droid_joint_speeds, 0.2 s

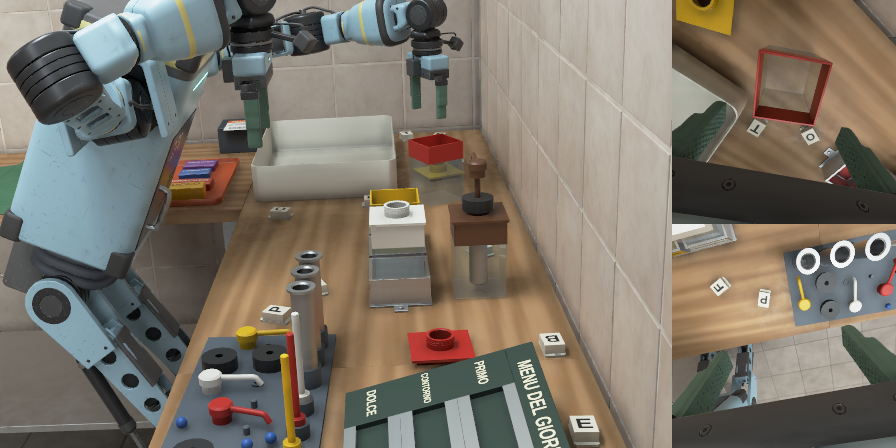R joints 33 108 22 125 -57 102 -139, 312 -389 347, 0 0 -100, 0 -100 0, 110. L joints 117 36 -82 70 89 -100 57, 612 282 214, -1 0 -100, 40 -92 0, 110. Torso joints 423. Base. Camera 481 -1792 684, -4 94 -33, 100 2 -6

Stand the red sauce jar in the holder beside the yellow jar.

[-0.01, 0.01, 0.00, -0.01, 0.00, -0.01, -0.01, 0.00, -0.08, -0.17, -0.02, -0.37, -0.06, 0.07, 0.03, 0.00, 0.000, 0.000, 0.000, 0.00]
